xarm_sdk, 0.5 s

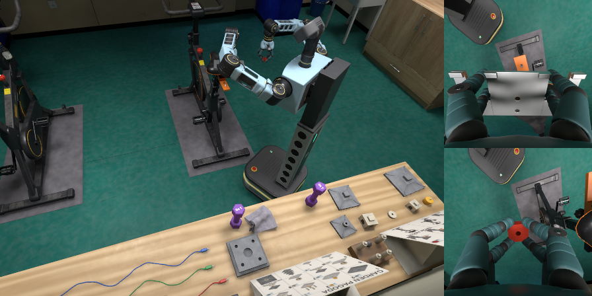R 383 -143 223, 0 0 -100, 74 67 0, 10, tips 19 -13 131, 19 14 131, -19 14 131, -19 -13 131. L 492 94 224, 0 -1 -100, 74 67 -1, 90, tips 18 53 132, 19 -54 132, -19 -55 132, -19 54 132. Base. Camera -392 1242 1206, 38 -49 -78, -75 -66 4
right.set_servo_cartesian([383.4, -143.0, 223.2, 179.8, -0.1, 131.9])
right.set_gripper_position(80)
right.move_thumb(18.9, -13.1, 130.7)
right.move_index(18.6, 13.6, 131.4)
right.move_middle(-18.6, 14.2, 130.7)
right.move_ring(-18.6, -13.3, 131.2)
left.set_servo_cartesian([492.3, 94.3, 224.2, -179.7, 0.3, 132.4])
left.set_gripper_position(688)
left.move_thumb(18.5, 52.7, 131.8)
left.move_index(18.6, -53.9, 132.1)
left.move_middle(-18.6, -55.1, 131.9)
left.move_ring(-18.6, 54.4, 132.5)
base.move(0.0, 0.0, 0.0)

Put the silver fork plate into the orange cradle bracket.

right.set_servo_cartesian([383.0, -143.2, 223.5, 179.8, 0.0, 131.9])
right.set_gripper_position(60)
right.move_thumb(18.3, -12.4, 130.5)
right.move_index(18.6, 11.9, 130.9)
right.move_middle(-18.6, 11.4, 130.3)
right.move_ring(-18.6, -11.1, 130.3)
left.set_servo_cartesian([491.9, 94.2, 225.7, -179.7, 0.5, 132.4])
left.set_gripper_position(573)
left.move_thumb(18.5, 26.9, 132.7)
left.move_index(18.6, -16.7, 130.2)
left.move_middle(-18.6, -12.1, 128.9)
left.move_ring(-18.6, 11.5, 130.3)
base.move(2.0, -6.4, 1.3)
